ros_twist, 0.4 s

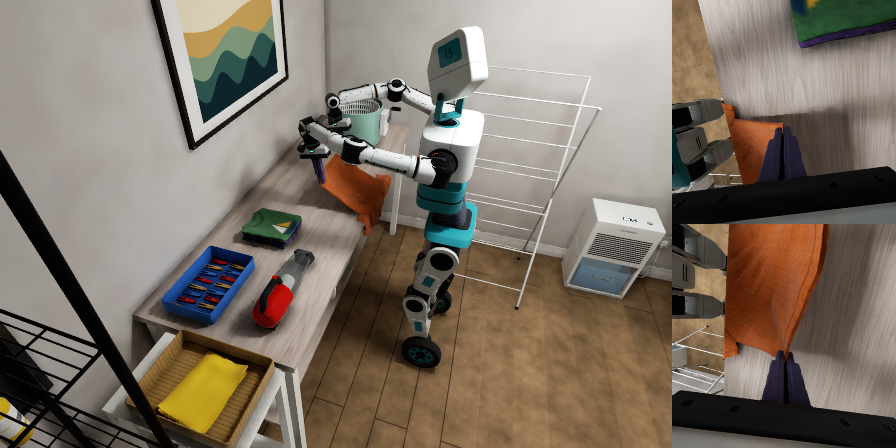R 554 -161 153, -20 0 -98, 98 1 -20, 3. L 552 119 153, -21 0 -98, 98 1 -21, 3. Base. Camera -43 1513 1111, 28 -73 -62, -94 -35 0

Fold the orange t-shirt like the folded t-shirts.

right_twist: {linear: {x: 0.003, y: -0.001, z: 0.000}, angular: {x: 0.00, y: 0.00, z: 0.00}}
right_gripper: {position: 0.000}
left_twist: {linear: {x: 0.000, y: 0.000, z: 0.000}, angular: {x: 0.00, y: 0.00, z: 0.00}}
left_gripper: {position: 0.000}
cmd_vel: {linear: {x: 0.004, y: 0.000}, angular: {z: 0.000}}
